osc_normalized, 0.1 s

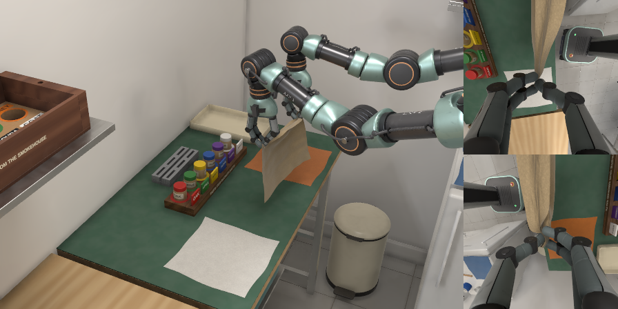R 629 -98 294, -18 2 -98, 98 2 -17, 0, tips 0 -1 144, 12 10 146, -12 13 145. L 629 108 298, -10 -7 -99, -99 -1 10, 0, tips 0 -1 143, 12 -12 145, -12 -11 145. Base. Camera -33 1274 1106, 47 -70 -54, -83 -56 2

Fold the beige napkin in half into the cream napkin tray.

[-0.001, 0.002, 0.048, 0.000, 0.000, 0.000, 1.00, 0.000, 0.000, 0.000, 0.000, 0.000, 0.000, 0.000, 0.000, 0.000, 0.000, 0.000, 0.049, 0.000, 0.000, 0.000, 1.00, 0.000, 0.000, 0.000, 0.000, 0.000, 0.000, 0.000, 0.000, 0.000, 0.000, 0.000, 0.000]
